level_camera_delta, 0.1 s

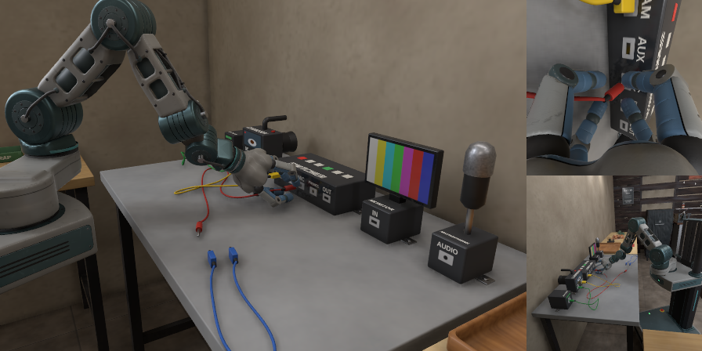R 59 351 982, 74 52 43, 67 -60 -43, 35, tips 0 -27 157, 27 0 157, 0 27 157, -28 0 157. Base. Camera 391, 0 31 95, 100 0 0

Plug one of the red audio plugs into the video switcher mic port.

R498503498502499496500t500499500i500500500m500500500r500500500 B500500500
